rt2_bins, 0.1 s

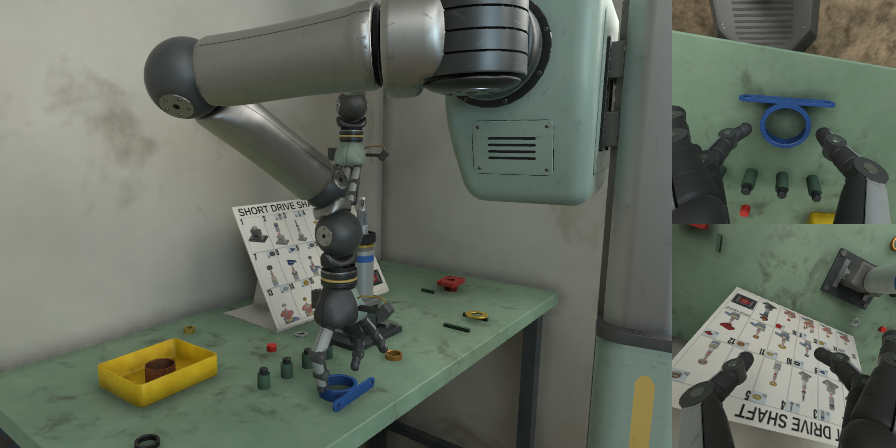R 543 -337 267, 1 0 -100, -30 96 0, 70, tips 0 -45 144, 23 102 129, 0 43 145, -23 103 129. L 318 92 40, -1 0 -100, 9 100 0, 74, tips 0 47 145, 23 -103 129, 0 -45 147, -23 -100 132. Base. Camera -104 810 423, 51 -85 -16, -86 -51 0

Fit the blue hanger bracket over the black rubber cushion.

0 128 128 128 128 128 128 113 128 128 128 128 128 128 128 128 128 128 128 128 128 128 124 128 128 127 104 128 128 128 128 128 128 128 128 128 128 128 128 128 128 128
